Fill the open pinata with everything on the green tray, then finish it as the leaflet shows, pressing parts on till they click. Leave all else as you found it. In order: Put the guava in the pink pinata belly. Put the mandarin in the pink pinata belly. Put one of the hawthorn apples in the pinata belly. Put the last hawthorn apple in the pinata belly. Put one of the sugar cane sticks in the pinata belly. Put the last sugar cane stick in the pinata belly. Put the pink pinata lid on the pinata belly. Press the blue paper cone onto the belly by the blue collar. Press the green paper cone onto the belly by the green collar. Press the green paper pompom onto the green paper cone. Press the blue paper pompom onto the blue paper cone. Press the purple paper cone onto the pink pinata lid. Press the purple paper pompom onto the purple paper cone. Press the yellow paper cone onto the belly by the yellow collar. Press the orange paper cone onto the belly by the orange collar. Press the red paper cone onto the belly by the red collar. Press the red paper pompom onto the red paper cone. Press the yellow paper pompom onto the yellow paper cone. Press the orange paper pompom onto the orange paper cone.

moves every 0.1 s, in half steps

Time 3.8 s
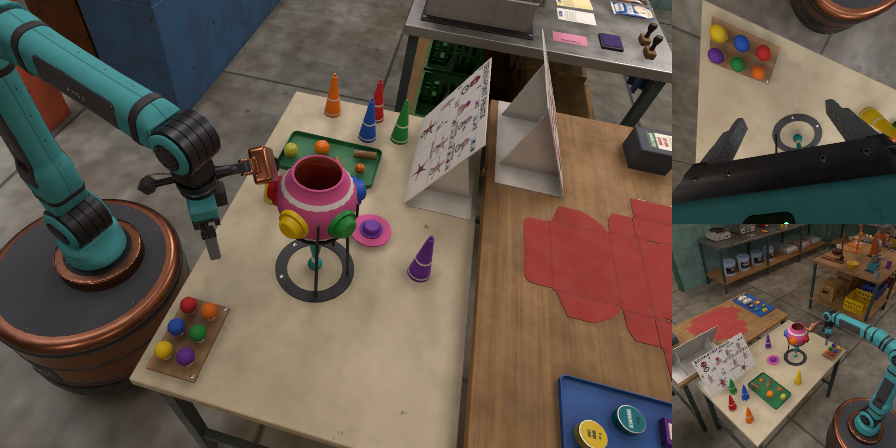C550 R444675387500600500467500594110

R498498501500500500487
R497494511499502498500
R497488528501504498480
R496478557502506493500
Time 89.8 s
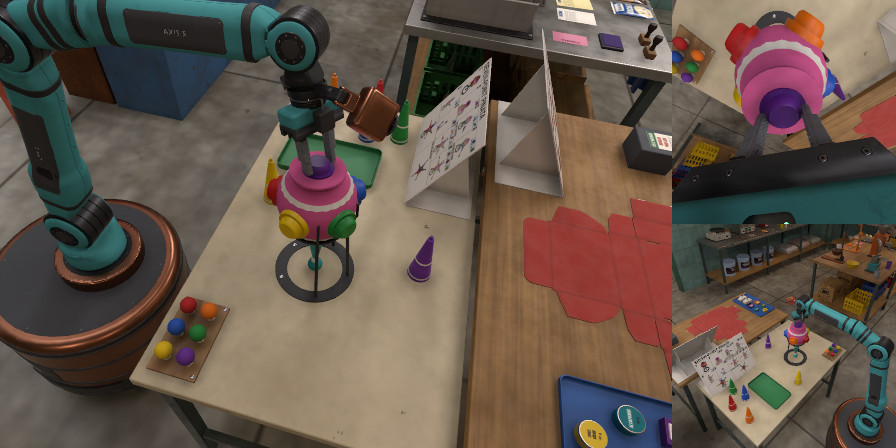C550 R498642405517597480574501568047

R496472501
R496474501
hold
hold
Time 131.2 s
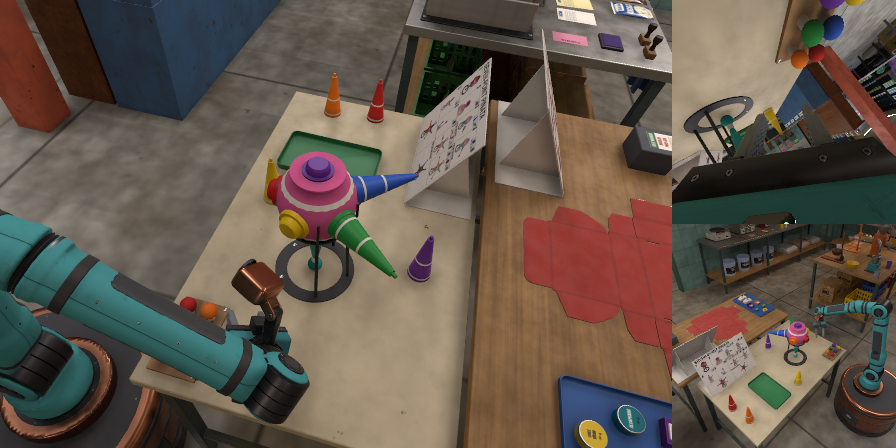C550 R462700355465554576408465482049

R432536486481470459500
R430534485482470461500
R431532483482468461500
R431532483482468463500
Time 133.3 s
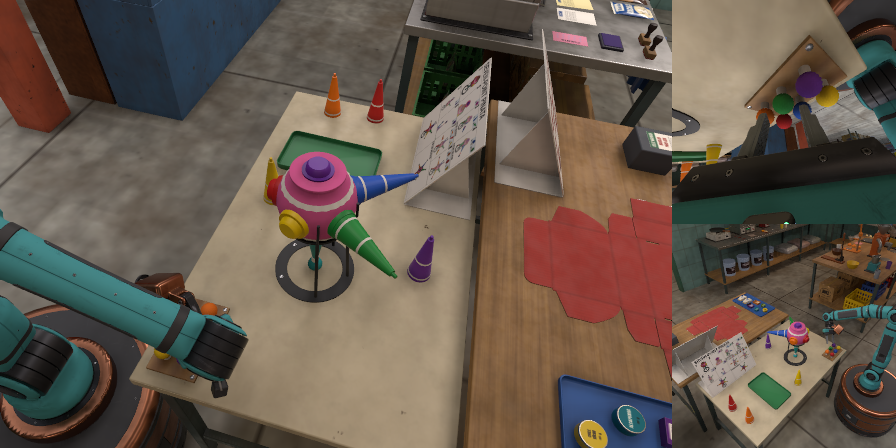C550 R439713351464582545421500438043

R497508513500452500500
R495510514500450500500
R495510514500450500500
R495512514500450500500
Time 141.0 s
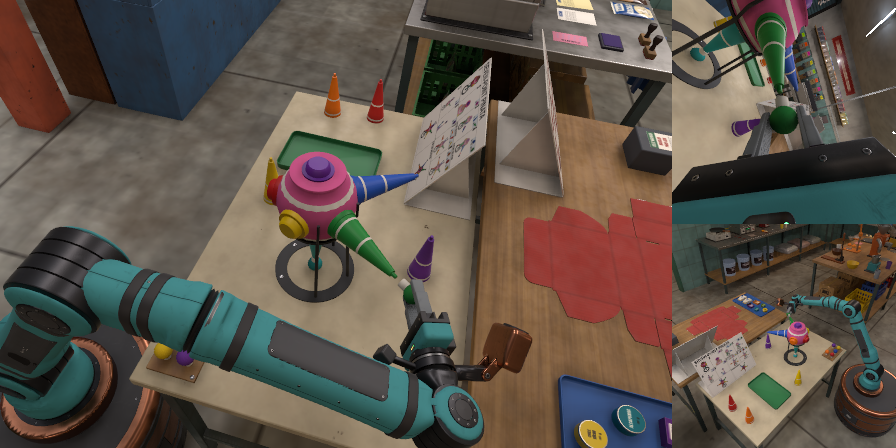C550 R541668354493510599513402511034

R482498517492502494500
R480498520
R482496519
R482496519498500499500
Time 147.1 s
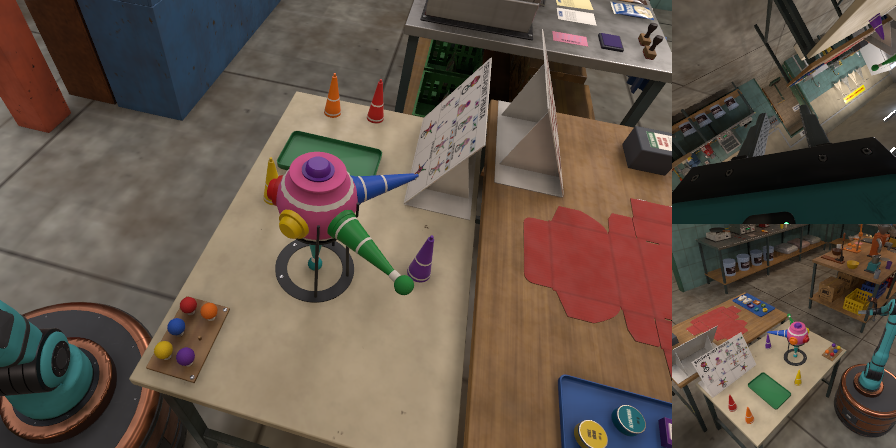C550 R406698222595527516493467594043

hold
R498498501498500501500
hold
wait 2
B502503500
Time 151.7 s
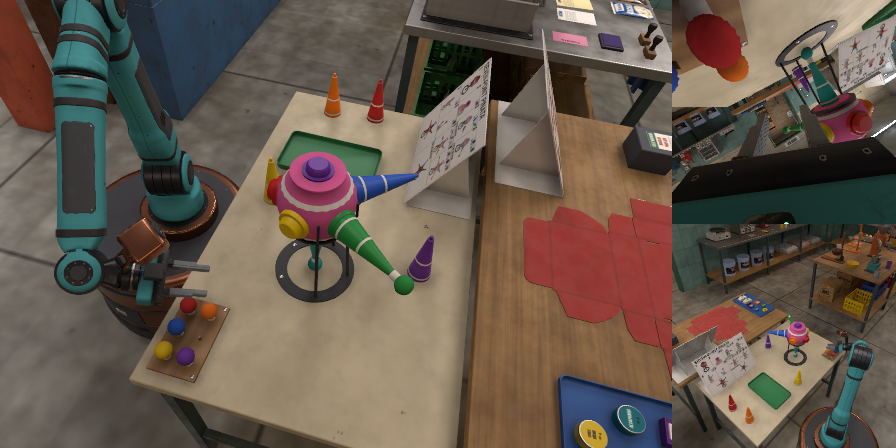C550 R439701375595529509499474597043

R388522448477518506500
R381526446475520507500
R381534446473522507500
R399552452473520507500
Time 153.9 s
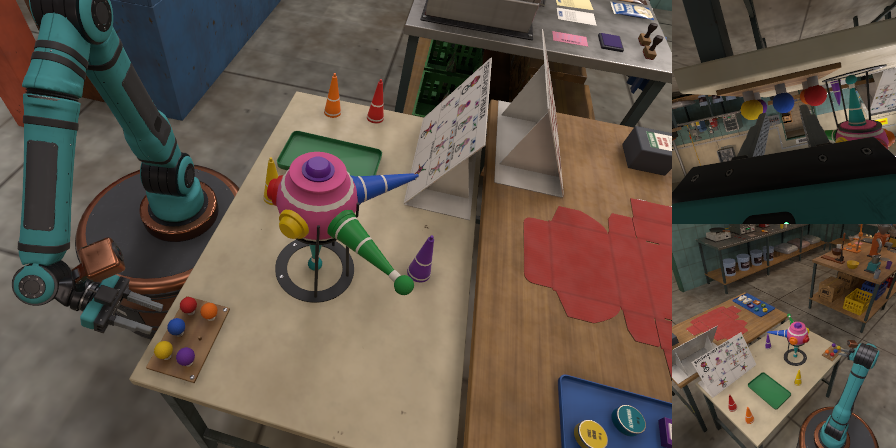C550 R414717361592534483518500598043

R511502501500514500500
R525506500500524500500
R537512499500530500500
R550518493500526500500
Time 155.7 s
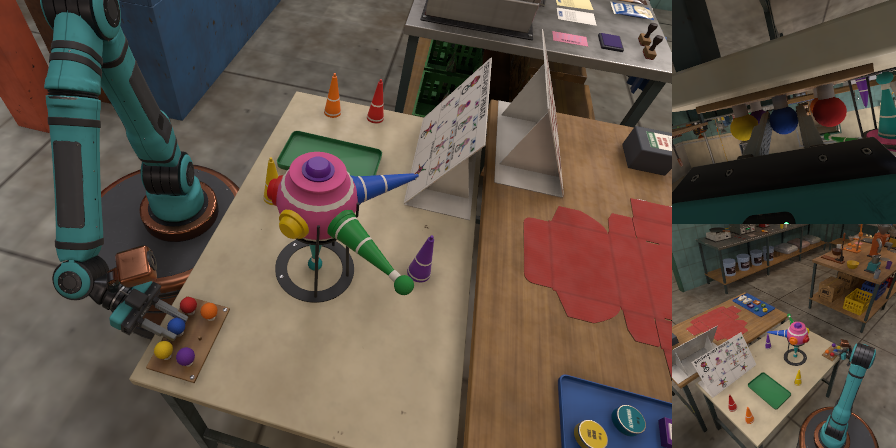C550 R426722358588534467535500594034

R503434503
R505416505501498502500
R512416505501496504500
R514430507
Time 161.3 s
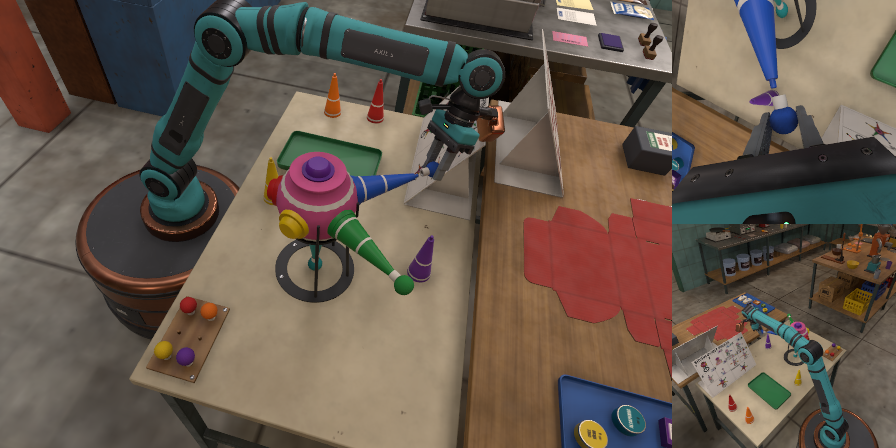C550 R562669431474593473465517592034

hold
hold
hold
hold
R499500496
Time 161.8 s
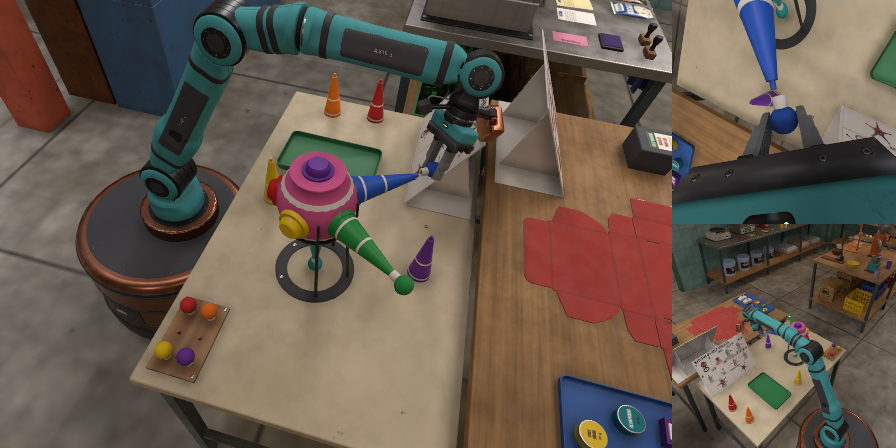C550 R561669431474593473465517592034

R500500492500502500500
R496500491
R487498491
R482498492
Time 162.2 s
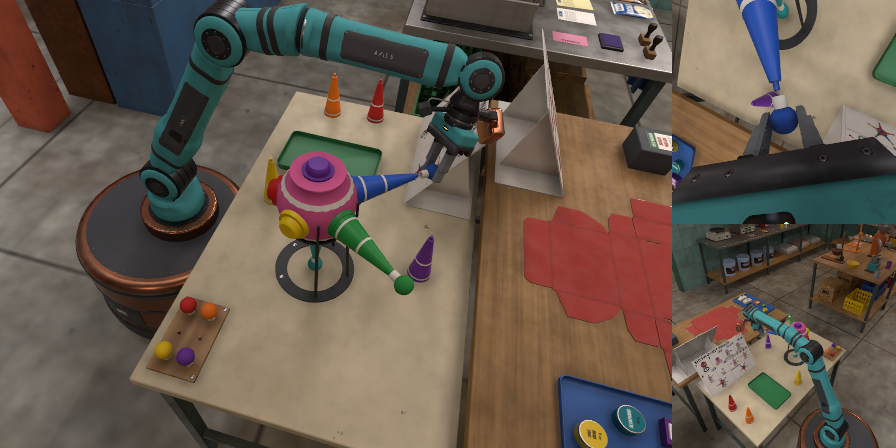C550 R561670429474593473466517592034

R478496493
R478496493
R478496493
R480496495
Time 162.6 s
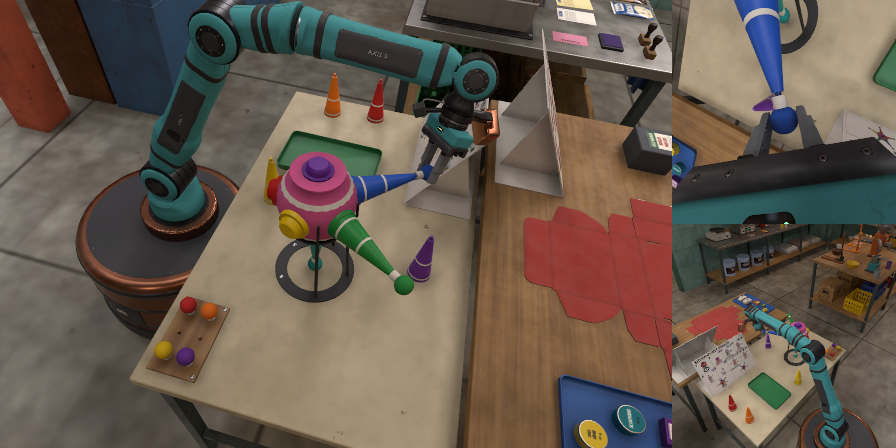C550 R558670428474593473466517592034

R482498494
R487498497
hold
hold
R489496499500500500500
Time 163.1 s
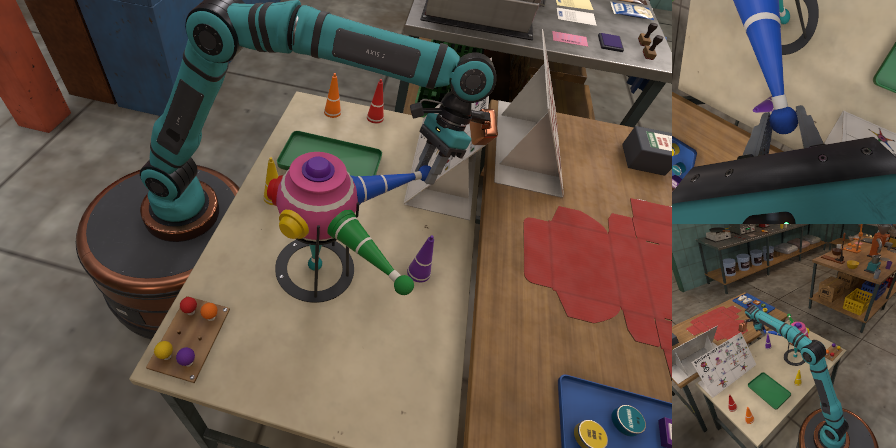C550 R557670428475593473465517592034

hold
hold
R496496499
R499496502
R501498502
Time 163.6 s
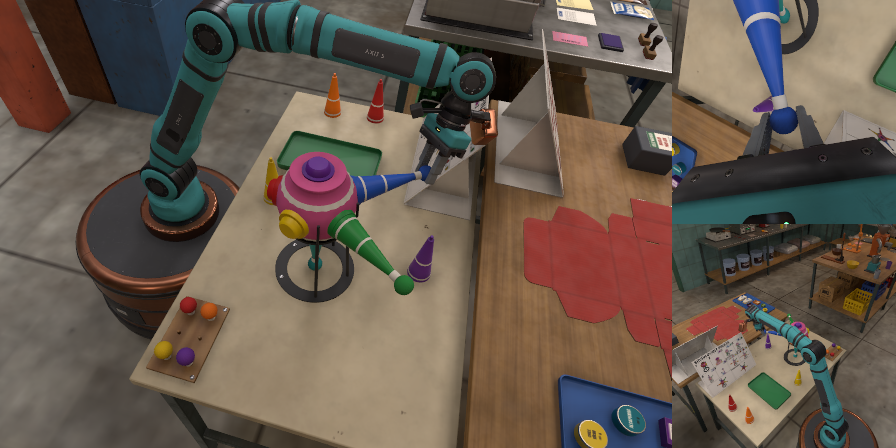C550 R557670428475593473465517592034

hold
hold
R496496499
R494496500500500500514
hold
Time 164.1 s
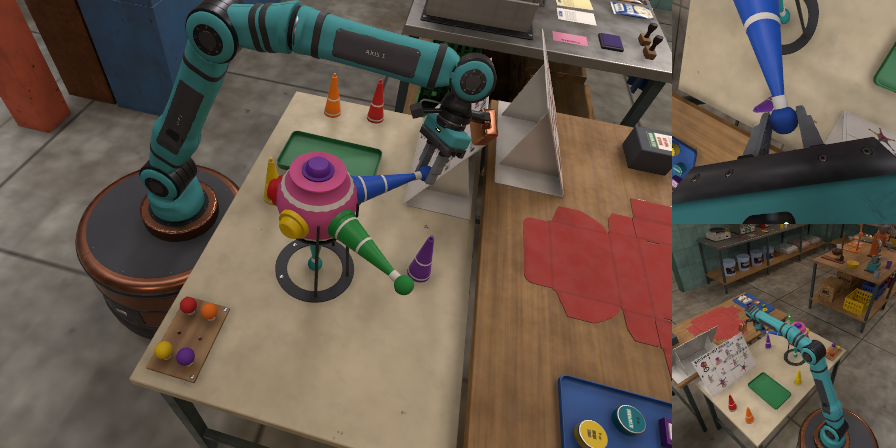C550 R557670428475593473465517592034

hold
hold
R499494502
R504480507
R512462513500500500503
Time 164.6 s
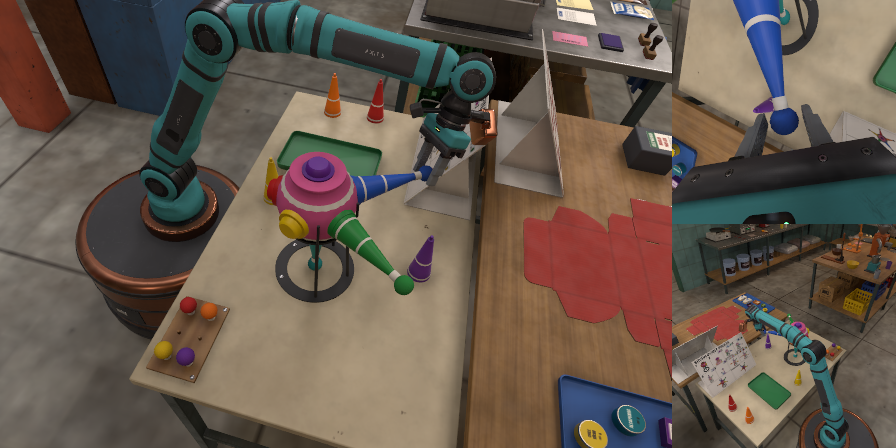C550 R557669428475593473465517592048

R528436520501500498500
R544422520502500493500
R572442500508502482500
R590478471511506470505
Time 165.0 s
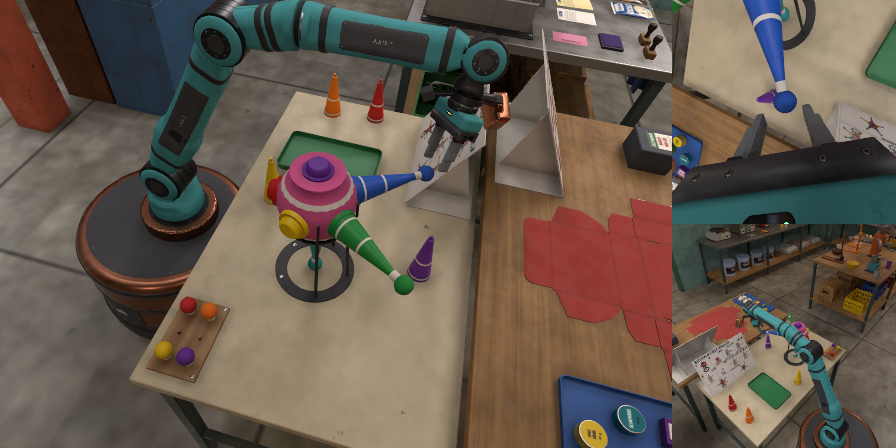C550 R563660430477594474466517593051

R584522435516510465500
R558554406519512468503
R518572394520514474500
R485582394522514480500
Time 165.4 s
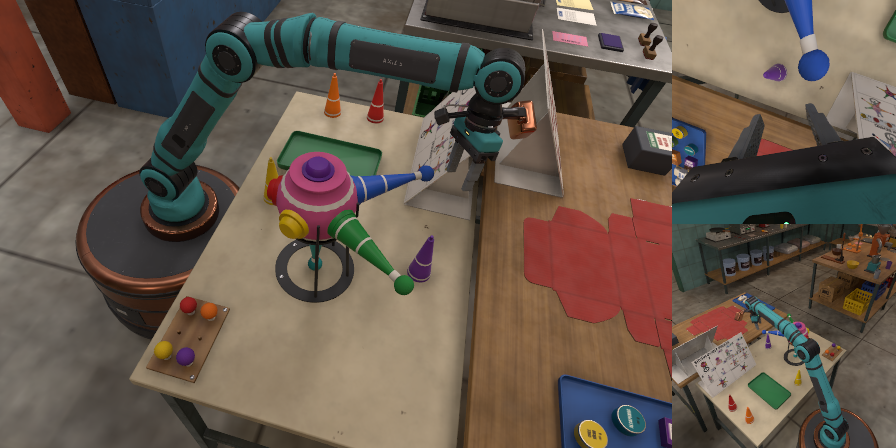C550 R574665419492598484474513596059

R458588410521514484500
R443590430522514488500
R443578457518512491500
R451562478515508494500
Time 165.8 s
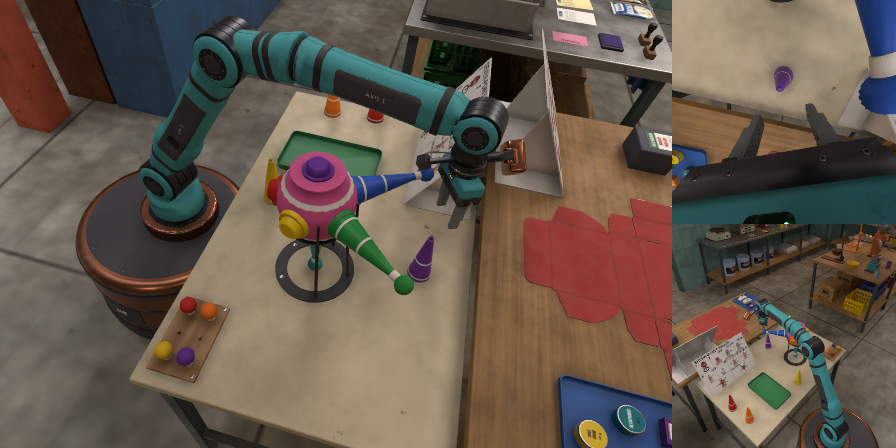C550 R567679407498600496482503598059

R466536490
hold
hold
R496500501
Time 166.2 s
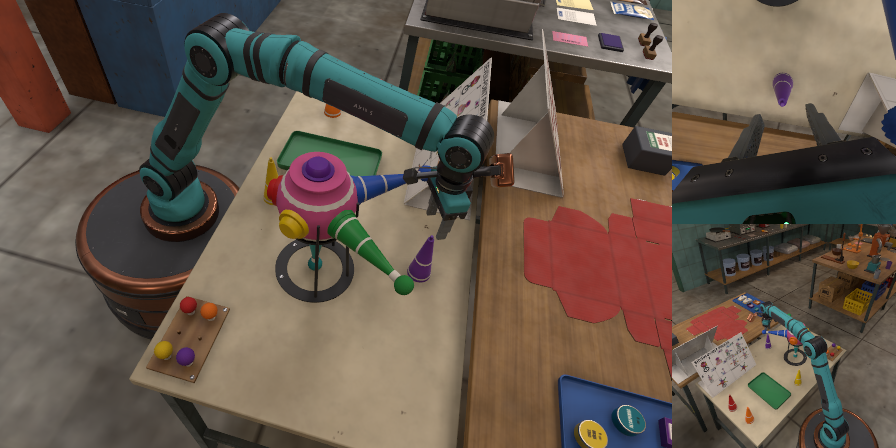C550 R564684405500600500483500599059

hold
hold
R498512501
R498528499
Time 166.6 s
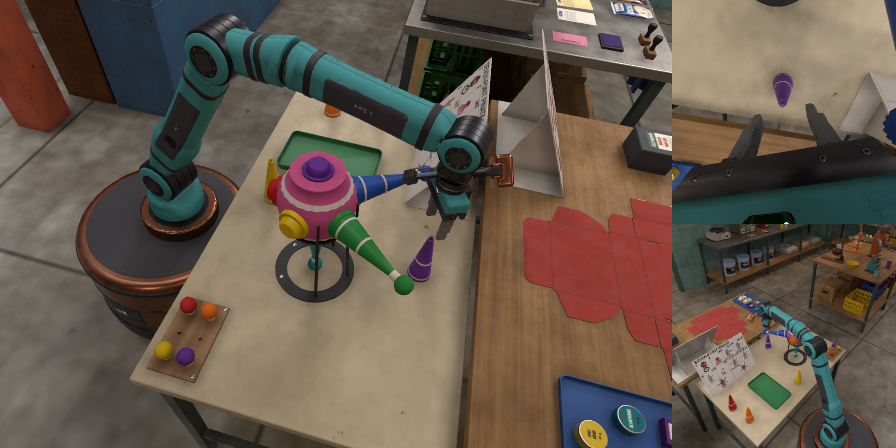C550 R564685405499600500483500599059

R497558497
R497580497499502498500
R498600499
R498606501
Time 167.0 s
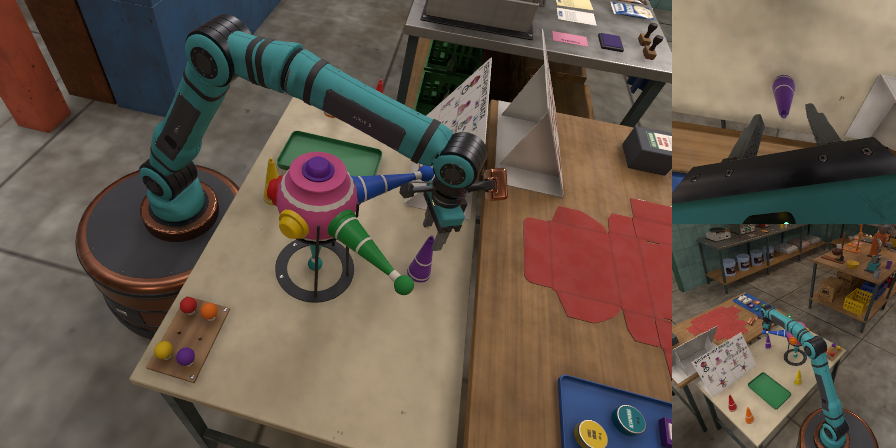C550 R564696405500600500484500599059

R498598501
R498580501
R498558501
R498540501
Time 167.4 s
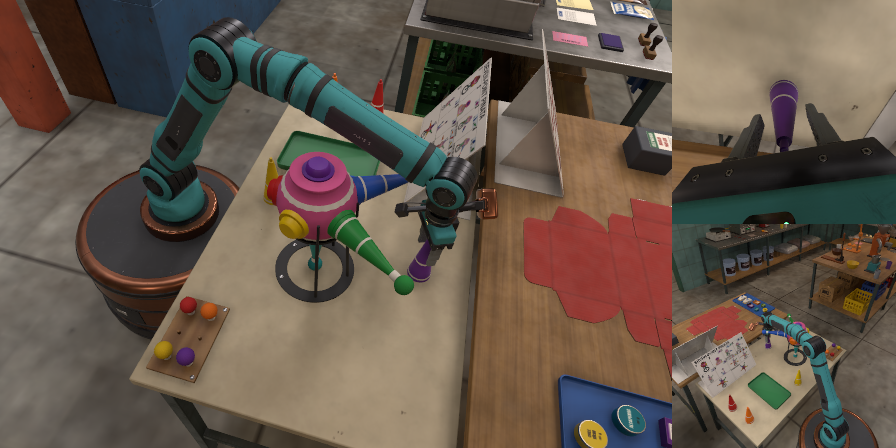C550 R564710405500600500484500599059

hold
hold
hold
R497498503500500500460
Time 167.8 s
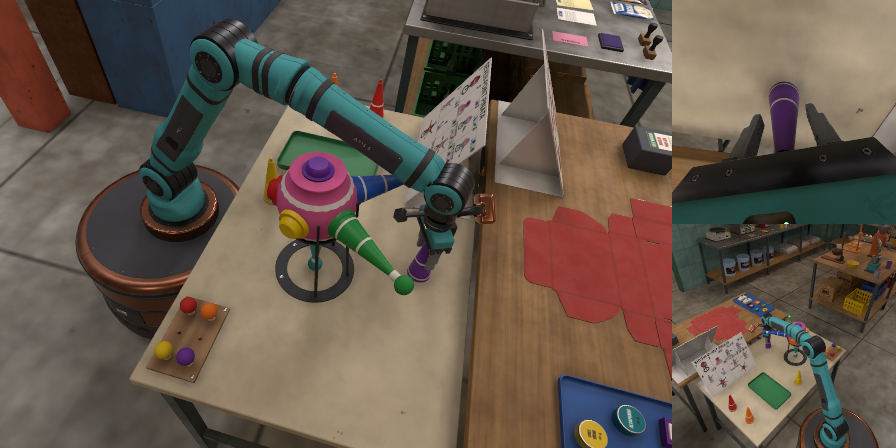C550 R564713405500600500484500599059

R497498503500500500460
R498496501500500500460
R498496501500500500464
hold
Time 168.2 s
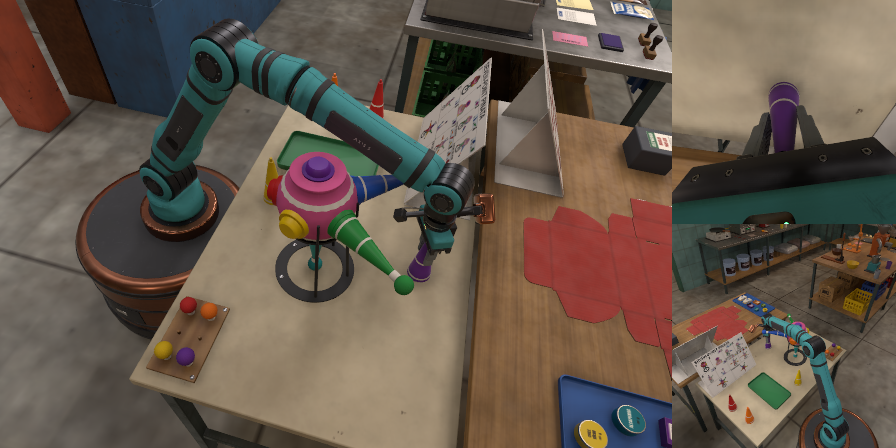C550 R564713405500600500484500599035

hold
R498480501
R495464497
R487444483498502501500
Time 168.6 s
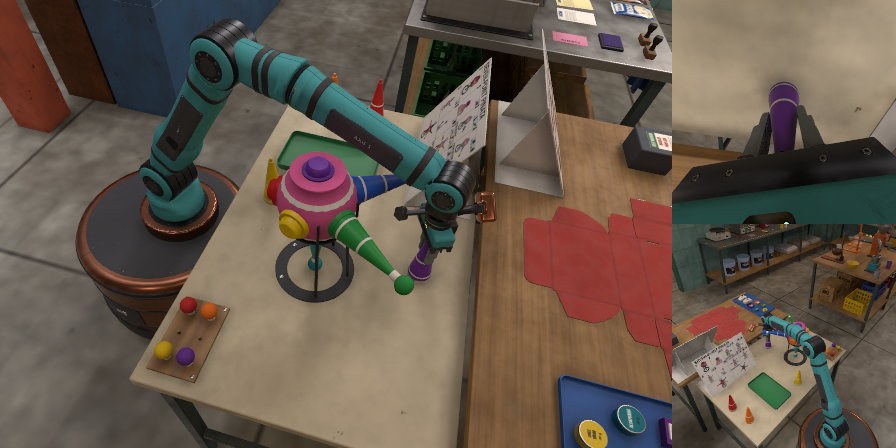C550 R564710404500600500484500599035

R478436464497504503500
R474438457495506503500
R475448459
R483466473497504503500
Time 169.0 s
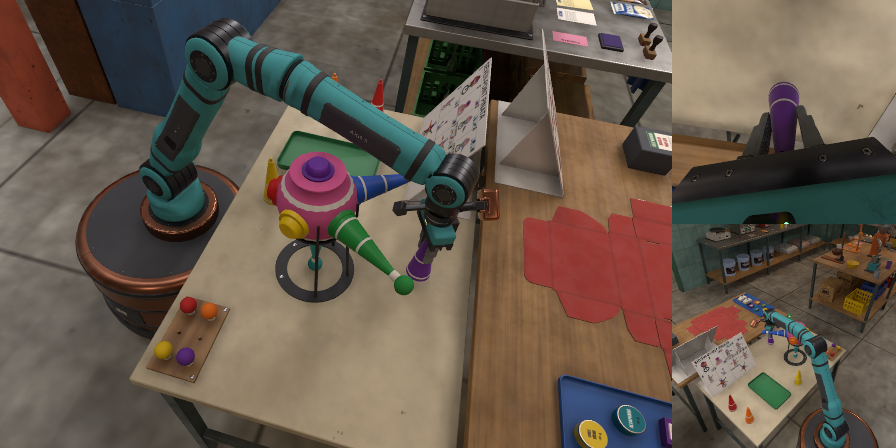C550 R560702398498600498487502599035

hold
hold
hold
hold
R492482492498500501500
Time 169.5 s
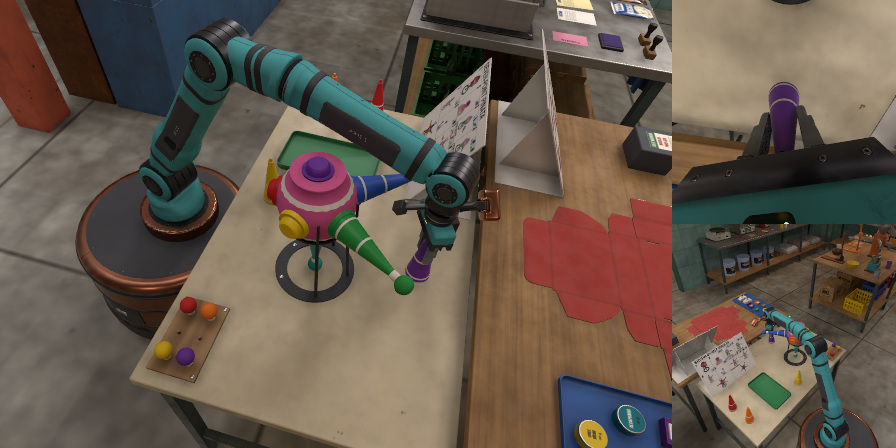C550 R560701397498600497487502599035

R483466482498502501500
R471440468496506501500
R463416460494510502500
R457394460494512500500
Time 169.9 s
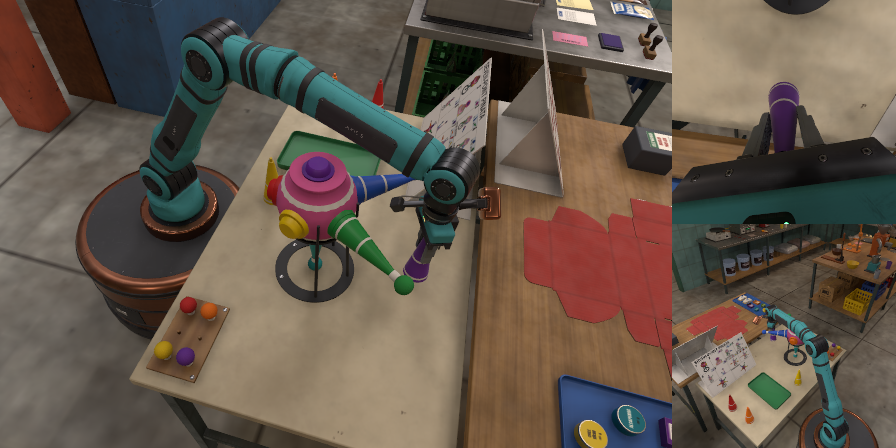C550 R557694393497600496490504599035

R453378463493514498500
R449368472493514496500
R446362483494514493500
R447362495494514493500
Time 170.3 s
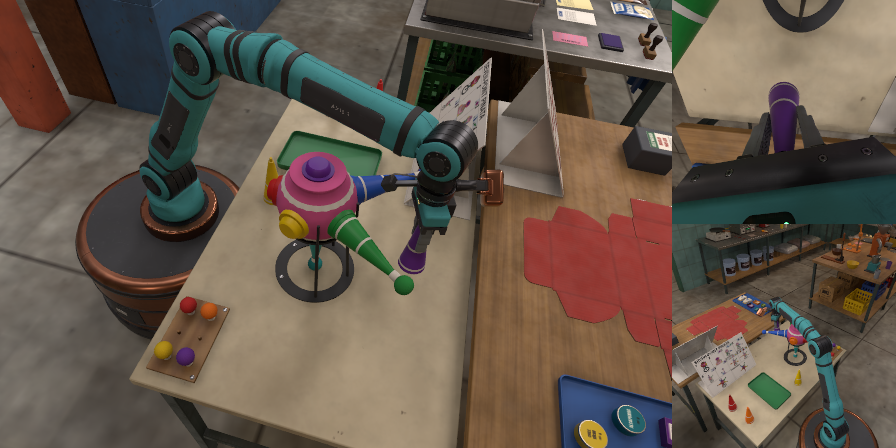C550 R549675388498600493497507600035

R446360506496514491500
R444362515497512490500
R443364521497512488500
R440366530499512488500
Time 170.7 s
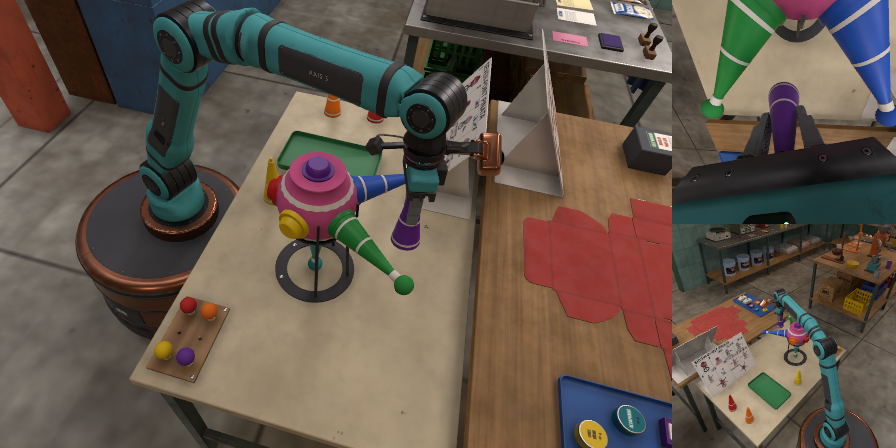C550 R541654389503600491505509599035

R437370537499512488500
R433374544501510489500
R428378548501510489500
R418386552504510491500
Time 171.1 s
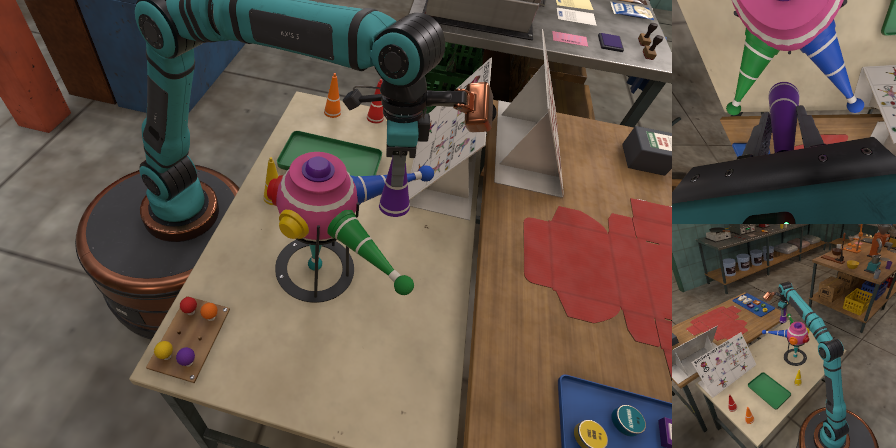C550 R532635395509599490511509599034

R411394554506512492500
R394410554508514498500
R385430550509516504500
R376458540511518510500
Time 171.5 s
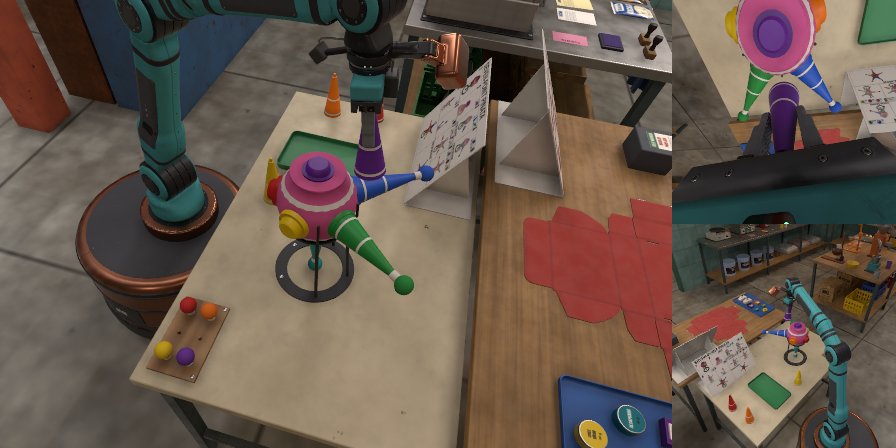C550 R517621403511599493518505598034

R375484528512520515500
R392502515513518517500
R415510507510514516500
R447510503
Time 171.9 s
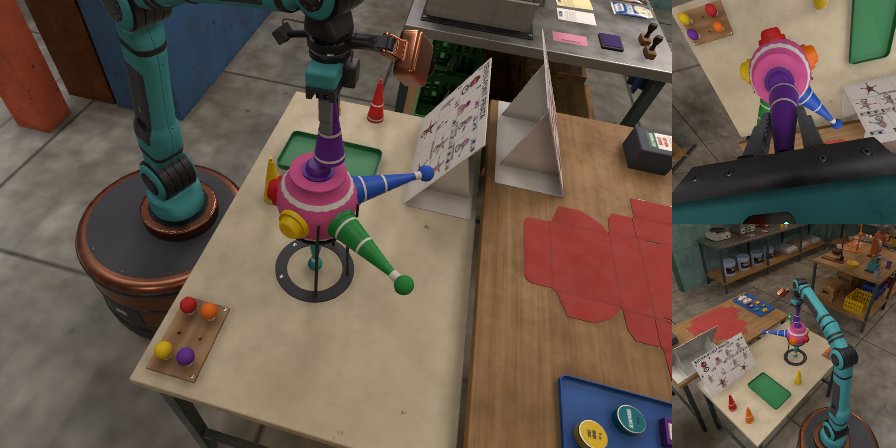C550 R500619406503600499527500596034

hold
R486500502
hold
hold
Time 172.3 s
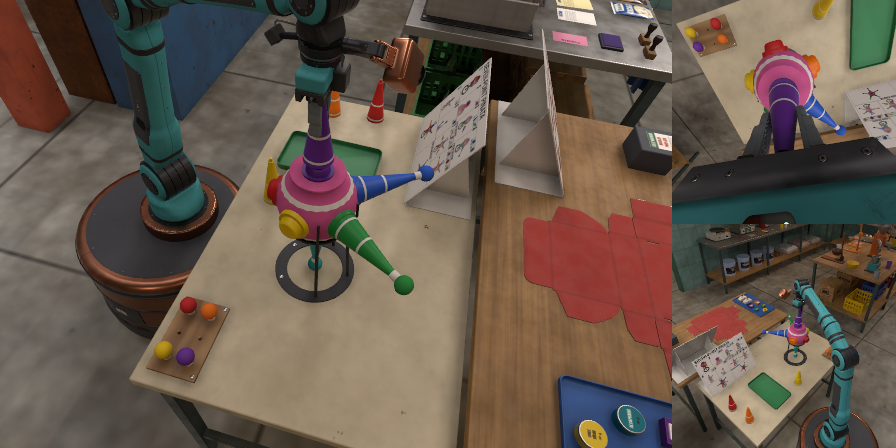C550 R497620406500600500529500596034

hold
R498506501
R500516500
R499524498
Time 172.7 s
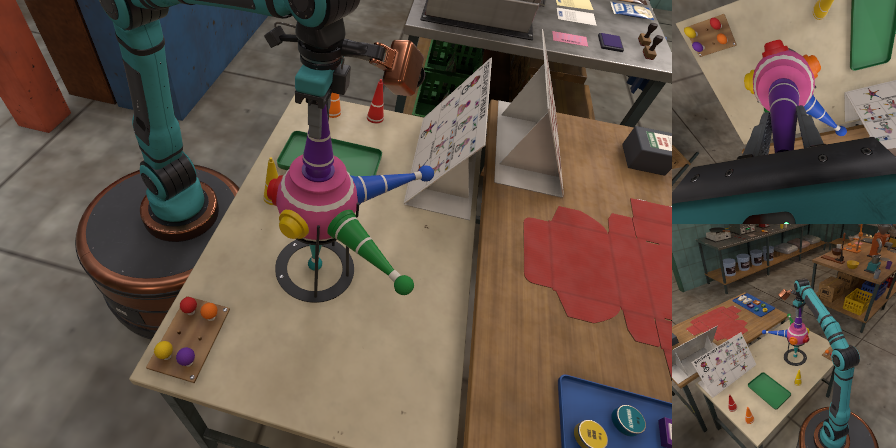C550 R497622406500600500529500596034

R498526501
R496526501
R496526501
R498524501
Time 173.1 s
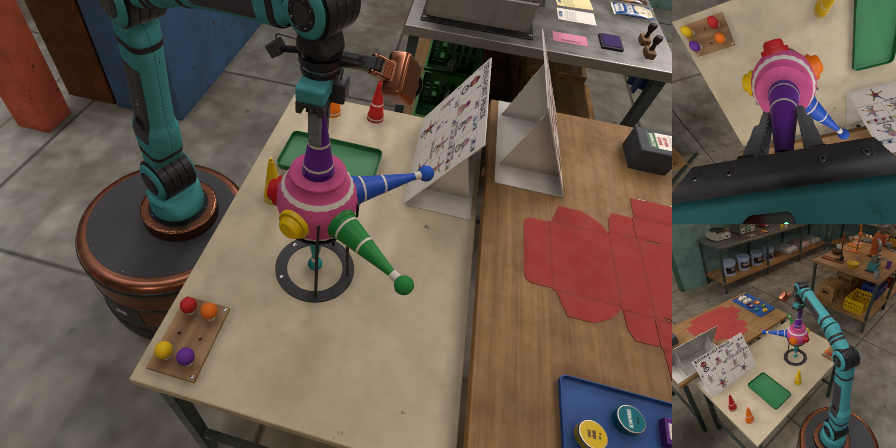C550 R497626406500600500529500596034

R498522501
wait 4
R499504502
R497496503
hold
hold
